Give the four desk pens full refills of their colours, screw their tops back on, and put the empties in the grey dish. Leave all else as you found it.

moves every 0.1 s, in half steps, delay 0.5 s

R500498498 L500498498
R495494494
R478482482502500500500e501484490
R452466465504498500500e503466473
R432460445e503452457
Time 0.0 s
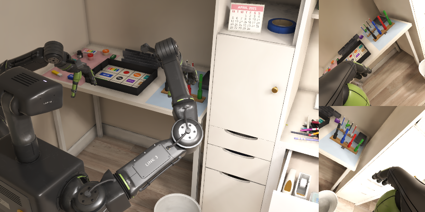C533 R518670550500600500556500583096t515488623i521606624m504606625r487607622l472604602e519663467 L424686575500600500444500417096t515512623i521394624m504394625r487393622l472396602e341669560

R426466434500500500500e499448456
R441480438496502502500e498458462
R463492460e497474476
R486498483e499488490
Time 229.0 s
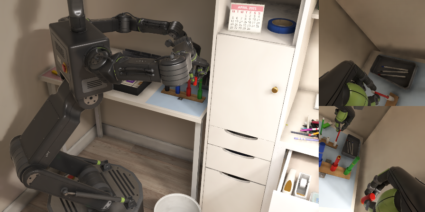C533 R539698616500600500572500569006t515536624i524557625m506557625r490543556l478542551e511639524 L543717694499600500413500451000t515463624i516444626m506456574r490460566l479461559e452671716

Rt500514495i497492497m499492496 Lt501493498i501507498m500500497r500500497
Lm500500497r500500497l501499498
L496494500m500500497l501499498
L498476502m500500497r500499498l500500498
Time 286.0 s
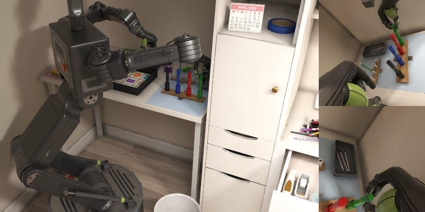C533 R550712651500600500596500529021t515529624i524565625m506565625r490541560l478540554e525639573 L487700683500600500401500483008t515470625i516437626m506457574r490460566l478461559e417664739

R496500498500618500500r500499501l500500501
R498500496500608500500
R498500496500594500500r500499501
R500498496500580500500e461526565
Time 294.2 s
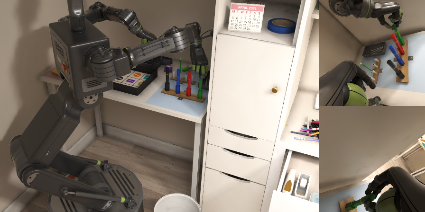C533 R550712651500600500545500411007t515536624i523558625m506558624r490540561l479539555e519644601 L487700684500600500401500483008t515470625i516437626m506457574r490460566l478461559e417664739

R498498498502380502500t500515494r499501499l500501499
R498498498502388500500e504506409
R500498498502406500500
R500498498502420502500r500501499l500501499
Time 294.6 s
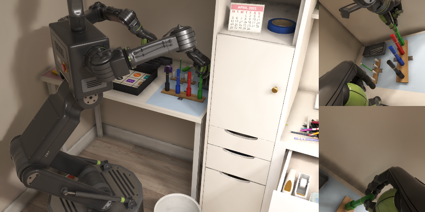C533 R550712651500600500598500479006t515536624i524558625m506558624r491541558l479540553e524638581 L487700683500600500401500483008t515470625i516437626m506457574r490460566l478461559e417664739

R500498498502434502500
R500498498502462500500
hold
hold
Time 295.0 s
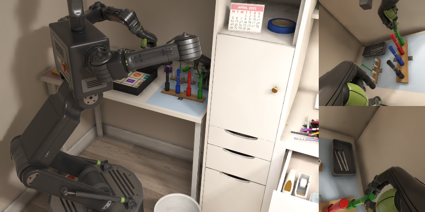C533 R550712651500600499580500560006t515536623i524558625m506558624r490542557l478541552e525639563 L487700683500600500401500483008t515470625i516437626m506457574r490460566l478461559e417664739

R500498500500500502500
hold
R500498500500502500500t500511497i499495498m500495498
R498498500500508500500t500503499i500498499m500499499
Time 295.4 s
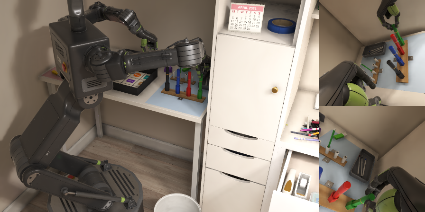C533 R550712651501600500552500586006t515537623i524558625m506558624r490542556l478542551e525641558 L487700683500600500401500483008t515470625i516437626m506457574r490460566l478461559e417664739

R498498500500522500500t500499500i500501500m500501500
R498498500498550500500t500497500i500504500m500503500
R498498498500574500500t500496500i500505500m500504500
R498498498500590500500
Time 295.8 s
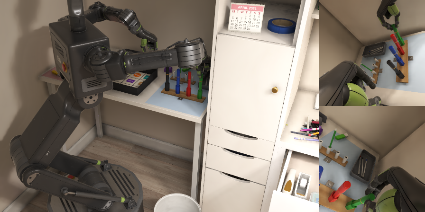C533 R550712651500600500552500586006t515536623i524557625m506558624r490542556l478542551e525641558 L487700683500600500401500483008t515470625i516437626m506457574r490460566l478461559e417664739

R498498500500604500500m500503500r500499502l500499501
R498498500498616498500t501498501i500502501m500502501r500497503l501497503
R498498500498622498500t501498501r500499506l500499504
R498498500500622500500t500498500r500499504l500499503
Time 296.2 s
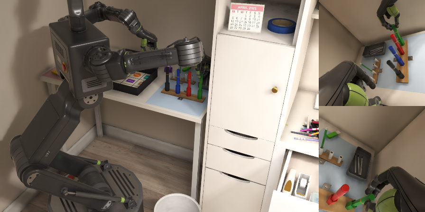C533 R550712651500600500572500569012t514533624i524560624m506561624r490542556l478542551e525639563 L487700683500600500401500483008t515470625i516437626m506457574r490460566l478461559e417664739

R498498500500622500500i500501500m500501500r500500503l500501504
R498498498498622500500t500499500r500500502l501499504
R496498498500620500500r500500502l501499504
R496500498500616500500r500500502
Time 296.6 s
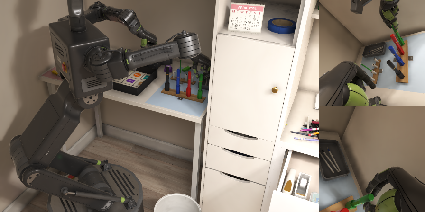C533 R550712651500600500600500498019t515530624i524564625m506564625r490540558l478540553e524639581 L487700683500600500401500483008t515470625i516437626m506457574r490460566l478461559e417664739

R498500496500602500500r500500502
R499500494500590500500r500500502e465534566
R500498496500566500500
R500496498502532500500e481510530
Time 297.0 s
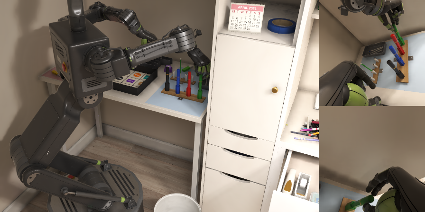C533 R550712651500600500560500420022t515529624i524565625m506565625r490540563l479539558e519646601 L487700684500600500401500483008t515470625i516437626m506457574r490460566l478461559e417664739

hold
R502496496
hold
Rt500505500i500495500m500495500
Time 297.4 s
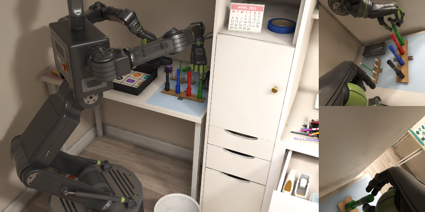C533 R550713651500600499491499400022t515528624i524565625m506566625r490540566l479539560e512654615 L487700684500600500401500483008t515470625i516437626m506457574r490460566l478461559e417665739

R500498498500496500500
Rt500505500i500495500m500495500
R500498496500494498500
R500498496500494498500t500505498i499497499m500498499l500500499
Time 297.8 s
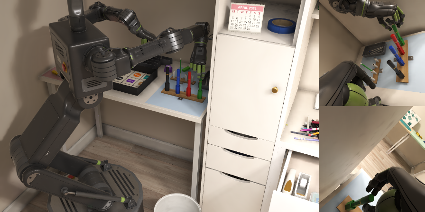C533 R550712651500600500484500401022t515528624i524565625m506566625r490540566l479539560e512653615 L487700683500600500401500483008t515470625i516437626m506457574r490460566l478461559e417664739

R500498496500492500500t501512496i499494498m500495498r500500497l500500498
R498498496500474502500t502518494i498491497m499492496l501500497e512496483
R498498496500442500500r500500497
R500498496500418500500m500492497r500500497l501501497
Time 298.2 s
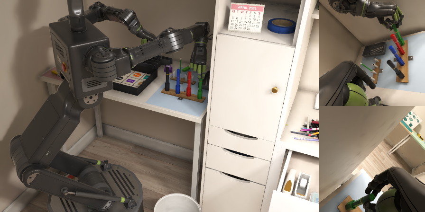C533 R550712651500600500486500401012t515533625i524560626m506560625r490540566l479539560e512653615 L487700684500600500401500483008t515470625i516437626m506457574r490460566l478461559e417664739

R499496494500402500500i499491497m500493497r500500497e529460434
R500496496500388500500t500515494r500500497l500500498
R500498496500382500500t500516494r500500497l500500498
R500498496500380500500
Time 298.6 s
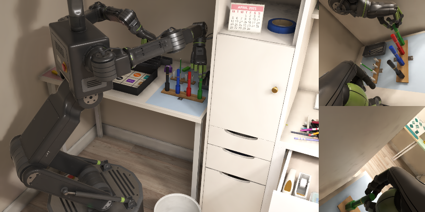C533 R550713651500600500509500400006t516537624i523558625m506558624r490540563l479539557e515650610 L487700684500600500401500483008t515470625i516437626m506457574r490460566l478461559e417664739

R500498496500380502500t500516494i498493497r500501498l500501498
R500498498502380502500
R498498498502380502500
R498498498502382500500t499516494r499501499l500501499
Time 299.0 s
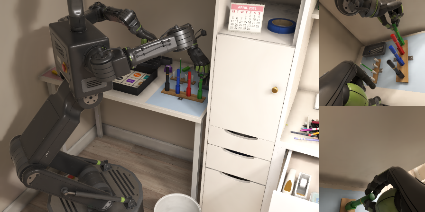C533 R550712651500600500578499437006t516536624i524557625m506557624r490540559l479539554e521641595 L487700684500600500401500483008t515470625i516437626m506457574r490460566l478461559e417664739

R500498498502396500500e501506421
R500498498502414500500
R500498498500424502500t499515494r500502499l500501499
R500498498500444502500
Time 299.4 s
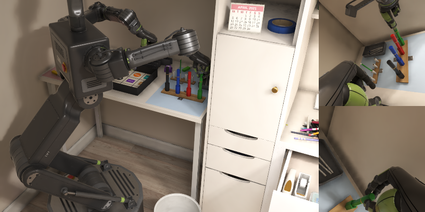C533 R550712651500600500598500522006t516537624i524558625m506557624r491541557l479540552e525638573 L487700683500600500401500483008t515470625i516437626m506457574r490460566l478461559e417665739

R502498500502474500500
R500498500502494500500
hold
hold
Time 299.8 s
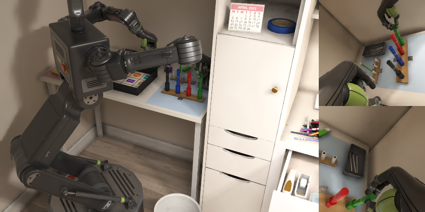C533 R550712651500600499562501579006t516537624i524558625m506558624r490542556l478542551e525640560 L487700683500600500401500483008t515470625i516437626m506457574r490460566l478461559e417664739

hold
hold
R498498500
hold
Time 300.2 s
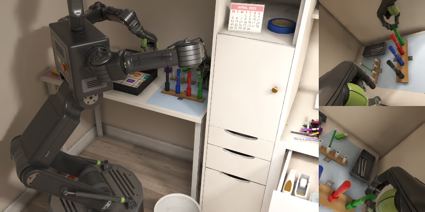C533 R550712651500600500552500586006t515537623i524558625m506558624r490543556l478542551e525641558 L487700683500600500401500483008t515470625i516437626m506457574r490460566l478461559e417664739

hold
R498498500500508500500t499511496i499494498m500495498
R498498502500520500500t500504499i500498499m500498499
R498498500500546500500t500499500i500501500m500501500
R498498500500570500500t500497500i500503500m500503500
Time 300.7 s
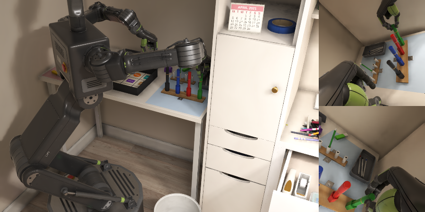C533 R550712651500600500552500585006t515537623i524558625m506558624r490543556l478542551e525641559 L487700683500600500401500483008t515470625i516437626m506457574r490460566l478461559e417664739

R498498500500588500500t500496500i500505500m500505500
R500498500500604500500
R500498500498616500500m500502500
R498498500498622500500t500498500i500501500m500501500r500499502l500499501
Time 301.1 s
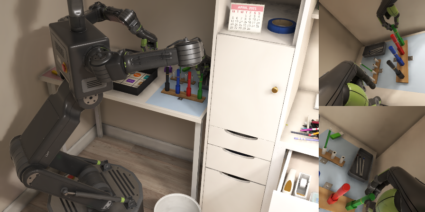C533 R550712651500600500566500575008t515535624i524559625m506559625r490543556l478542551e525640561 L487700683500600500401500483008t515470625i516437626m506457574r490460566l478461559e417664739

R498498500498622498500t500497500i500501500m500501500r500498506l501498505
R498498498498622498500i500501501r500499504l501497505
R496498498500620500500i500501501m500501501r500497504l501498505
R496498498500620502500r500498504l500499504
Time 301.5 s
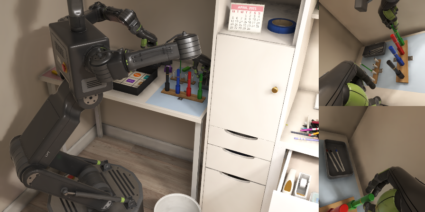C533 R550712651499600501599500511017t515532624i524563625m506563625r490543556l478542551e525638575 L487700683500600500401500483008t515470625i516437626m506457574r490460566l478461559e417664739

R498498498500616500500l500501503
R498500496500602500500l500500502
R498500496500586500500r500501501
R500498496500570500500r500501501e462522561
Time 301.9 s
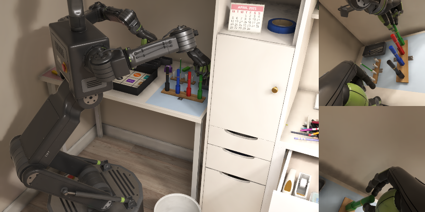C533 R550712652501600500571500429021t515529624i524565626m506565625r490541561l479539556e521643597 L487700684500600500401500483008t515470625i516437626m506457574r490460566l478461559e417664739

R500498496500540500500r500501501
Rr500500501
Rt500500501
hold
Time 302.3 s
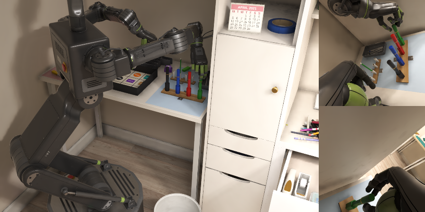C533 R550712652500600500501500400021t515529624i524565626m506565626r490539565l478539559e514653612 L487700684500600500401500483008t515470625i516437626m506457574r490460566l478461559e417664739

hold
hold
R500496496
R499496494
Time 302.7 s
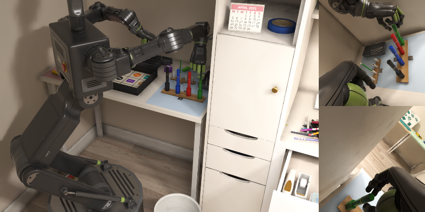C533 R550713651500600500484500401021t515529624i524565626m506565626r490540566l478539559e511654616 L487700684500600500401500483008t515470625i516437626m506457574r490460566l478461559e417664739

R499498494
hold
hold
R498498498500498500500t500504500i500496500m500497500
R496498498500496500500t500506500i500494500m500495500
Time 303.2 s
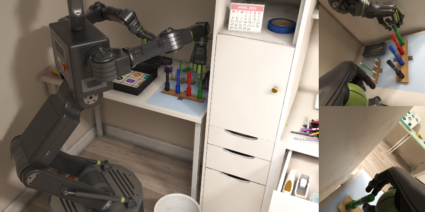C533 R550712651500600500484500401021t515529625i524565626m506565626r490540566l478539559e511653616 L487700684500600500401500483008t515470625i516437626m506457574r490460566l478461559e417664739

R498498496500496500500t500506500i500494500m500494500
R500498496500496500500t500502499i500498499m500499499
R498498496500494500500t501507498i499496499m500497499r500500499
R498498496500486500500t501514495i498493497m500495497r500500497l501501498e509502487
